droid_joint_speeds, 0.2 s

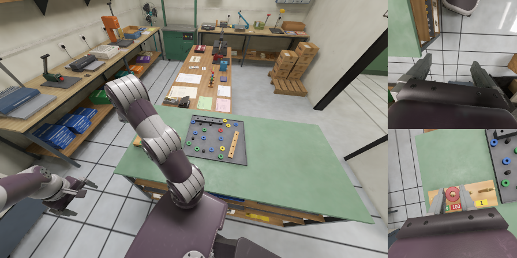R joints 20 37 -3 110 -65 32 -68, 466 -452 208, 12 -56 -82, -97 -23 1, 34. L joints -25 31 1 103 0 44 31, 435 13 212, 0 0 -100, -11 99 0, 94. Torso joints 751. Base. Head -65 50. Camera -24 -71 803, 27 -58 -77, -90 -43 0

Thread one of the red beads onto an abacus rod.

[-0.03, 0.06, 0.02, -0.06, -0.05, 0.00, 0.05, 0.74, 0.00, 0.00, 0.00, 0.01, 0.00, 0.00, 0.00, 0.00, 0.000, 0.000, 0.000, 0.00, 0.00, 0.00]
